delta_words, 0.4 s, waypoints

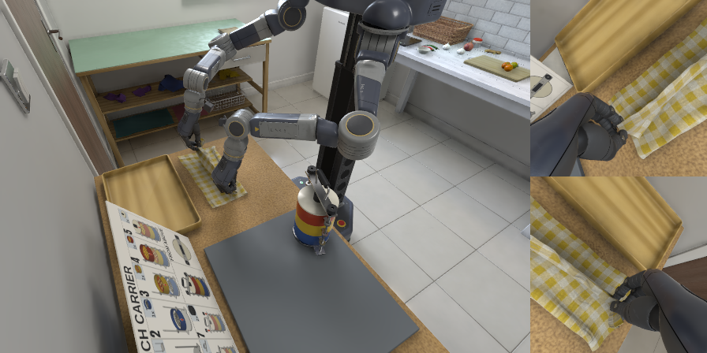R -237 644 857, 29 93 21, -75 36 -55, 0, tips 21 57 121, 24 70 125, 5 48 122, -10 43 56, -22 42 51. L -90 645 633, 32 93 18, 81 -37 45, 0, tips 19 -49 121, 22 -60 126, 5 -48 121, -10 -40 66, -21 -39 60. Base. Camera 707, 1 69 72, 100 -2 0

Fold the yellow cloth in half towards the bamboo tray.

R left 33 down 28 near 17 tipnear 2 ccw 1 tipleft 3t497513493i499490498m501497498r500500500l500500500 L left 31 down 27 near 21 tipnear 2 cw 1 tipleft 3t500491496i498509497m500500500r500499500l500500500 B500500500
